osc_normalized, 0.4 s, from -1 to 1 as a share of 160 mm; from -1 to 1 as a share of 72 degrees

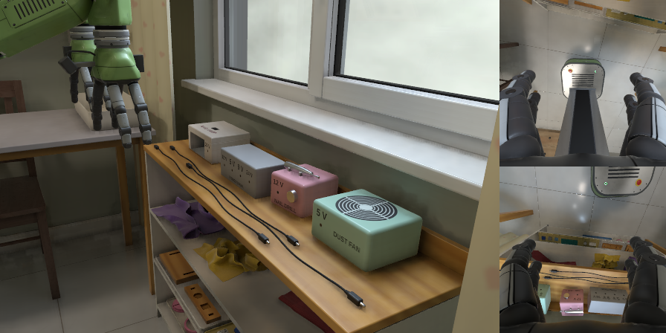R 337 -309 241, 0 0 -100, 0 100 0, 126, tips 18 -74 147, 18 74 147, -18 74 147, -18 -74 147. L 387 11 241, 0 0 -100, 0 -100 0, 126, tips 18 74 147, 18 -74 147, -18 -74 147, -18 74 147. Base. Camera 63 -1055 436, 58 75 -33, 79 -61 1

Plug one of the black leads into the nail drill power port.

[0.009, -0.006, -0.008, 0.001, 0.002, 0.000, -1.00, 0.000, 0.000, 0.000, 0.000, 0.000, 0.000, 0.000, 0.000, 0.000, 0.000, 0.000, 0.000, 0.009, -0.007, -0.005, 0.001, 0.002, 0.000, -1.00, 0.000, 0.000, 0.000, 0.000, 0.000, 0.000, 0.000, 0.000, 0.000, 0.000, 0.000, 0.000, 0.570, -0.351, -0.047]
